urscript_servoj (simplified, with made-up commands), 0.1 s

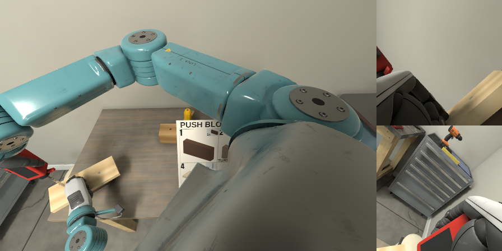R joints 95 14 -95 93 53 -65 65, 528 41 261, 8 0 -100, 91 41 7, 30, tips -9 23 120, 21 63 124, 7 72 125. L joints 19 12 -56 90 -60 -39 81, 507 -13 92, 68 -19 -71, -68 19 -71, 0, tips 21 -44 80, 17 -51 125, 6 -43 74. Torso joints 374. Base. Head -55 49. Camera 89 -64 627, 37 -54 -76, -82 -57 0
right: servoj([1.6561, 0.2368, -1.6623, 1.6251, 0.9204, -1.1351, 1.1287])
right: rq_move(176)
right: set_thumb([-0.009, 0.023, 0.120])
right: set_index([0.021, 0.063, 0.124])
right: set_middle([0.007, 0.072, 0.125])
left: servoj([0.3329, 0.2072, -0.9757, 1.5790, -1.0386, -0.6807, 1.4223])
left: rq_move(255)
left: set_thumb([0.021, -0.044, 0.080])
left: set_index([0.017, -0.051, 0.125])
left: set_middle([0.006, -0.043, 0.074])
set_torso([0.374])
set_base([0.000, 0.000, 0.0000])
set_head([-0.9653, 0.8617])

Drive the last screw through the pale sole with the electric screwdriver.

right: servoj([1.6435, 0.2407, -1.6654, 1.6268, 0.9067, -1.1262, 1.1359])
right: rq_move(216)
right: set_thumb([0.018, 0.072, 0.100])
right: set_index([0.020, 0.036, 0.111])
right: set_middle([0.005, 0.052, 0.118])
left: servoj([0.3316, 0.2069, -0.9774, 1.5683, -1.0366, -0.6798, 1.4228])
left: set_thumb([0.021, -0.044, 0.081])
left: set_index([0.017, -0.049, 0.124])
set_base([0.000, 0.000, 0.0001])
